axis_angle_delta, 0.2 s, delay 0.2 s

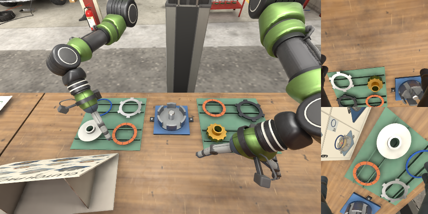R 632 -249 120, 5 0 -100, -65 -76 -3, 126, tips 0 -98 131, 12 96 132, -12 96 132. L 715 221 162, 4 0 -100, -4 -100 0, 126, tips 0 96 132, 12 -95 133, -12 -95 133. Base. Camera 885 67 588, -60 -16 -78, -21 98 -4

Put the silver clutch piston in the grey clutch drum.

right position: -1.1 -5.6 -3.4; rotation: -0.29 -0.69 0.67 17.2; thumb: 0.0 2.1 1.4; index: 0.0 -2.0 1.3; middle: 0.0 -2.0 1.3
left position: -8.3 -0.8 -3.0; rotation: 0.12 -0.59 0.80 14.7; thumb: 0.0 -2.0 1.3; index: 0.0 1.8 1.2; middle: 0.0 1.8 1.2
base: 0.0 0.0 0.0
